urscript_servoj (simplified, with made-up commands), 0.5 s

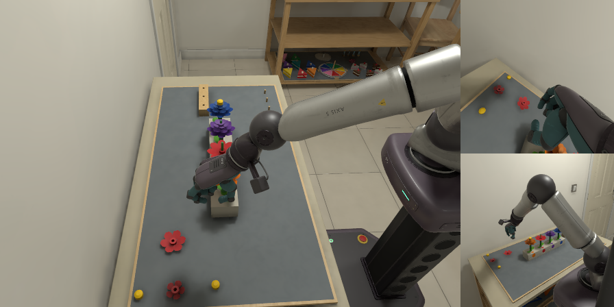R joints -42 41 -44 94 -128 -24 151, 638 102 215, -1 0 -100, 100 0 -1, 13, tips 17 27 107, 17 67 108, 6 44 74, -10 40 66, -22 39 59. Torso joints 728. Base. Camera 635 529 819, -6 -69 -72, -100 6 2
servoj([-0.7258, 0.7191, -0.7742, 1.6371, -2.2308, -0.4184, 2.6406])
rq_move(219)
set_thumb([0.017, 0.027, 0.107])
set_index([0.017, 0.067, 0.108])
set_middle([0.006, 0.044, 0.074])
set_ring([-0.010, 0.040, 0.066])
set_little([-0.022, 0.039, 0.059])
set_torso([0.728])
set_base([0.000, 0.000, 0.0000])

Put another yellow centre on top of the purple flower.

servoj([-0.7209, 0.7164, -0.7712, 1.6386, -2.2285, -0.4180, 2.6357])
rq_move(218)
set_thumb([0.017, 0.026, 0.106])
set_index([0.018, 0.068, 0.108])
set_little([-0.021, 0.039, 0.059])
set_base([0.003, 0.100, 0.0000])
